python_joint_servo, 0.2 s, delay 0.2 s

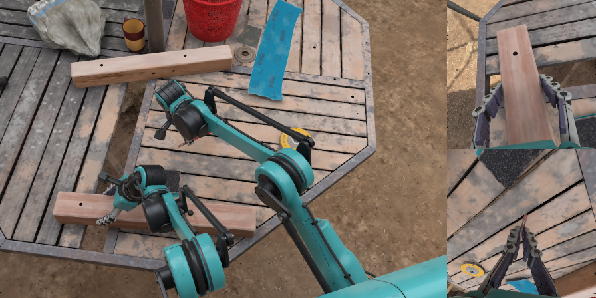R joints -3 56 113 -11 92 -85, 721 -196 72, -3 -19 -98, 100 -4 -2, 6. L joints -16 45 137 -32 75 69, 680 129 57, 38 43 -82, 75 -67 0, 74. Torso joints 60. Camera 77 251 1307, 38 -36 -85, -62 -79 5
right.servo_j([-0.044, 0.982, 1.969, -0.191, 1.605, -1.487])
right.gripper.move(0.006)
left.servo_j([-0.280, 0.780, 2.393, -0.564, 1.317, 1.198])
left.gripper.move(0.074)
torso.move(0.060)

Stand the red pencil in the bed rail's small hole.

right.servo_j([-0.029, 0.951, 1.694, 0.187, 1.610, -1.521])
right.gripper.move(0.000)
left.servo_j([-0.279, 0.781, 2.393, -0.561, 1.316, 1.195])
left.gripper.move(0.060)
